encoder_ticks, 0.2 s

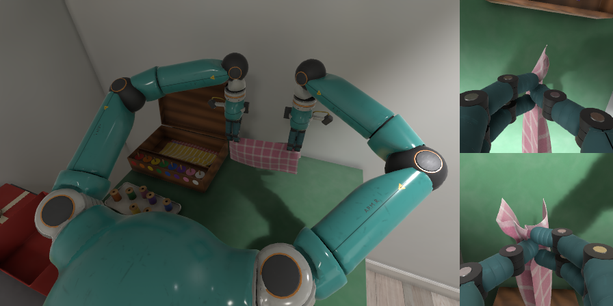R joints 132 74 -73 97 -70 104 55, 514 -210 999, 1 1 -100, -100 -1 -1, 0, tips 0 -7 142, 12 3 144, -12 5 144. L joints 142 39 -79 78 -68 99 72, 510 -20 1001, 2 1 -100, 100 0 2, 0, tips 0 3 145, 12 -6 146, -12 -8 147. Torso joints 335. Base. Camera -66 -195 1479, 70 24 -68, 30 -95 -3
3553,2889,1221,3146,1255,3228,2675,0,0,-7,142,12,3,144,-12,5,144,3669,2491,1153,2937,1272,3174,2872,0,0,3,145,12,-6,146,-12,-8,147,335,0,0,2048

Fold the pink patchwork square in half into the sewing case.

3552,2895,1221,3148,1254,3229,2673,0,0,12,131,12,-13,136,-12,-8,137,3670,2488,1152,2935,1272,3178,2873,0,0,-24,128,12,15,135,-12,14,135,335,-1,19,2078
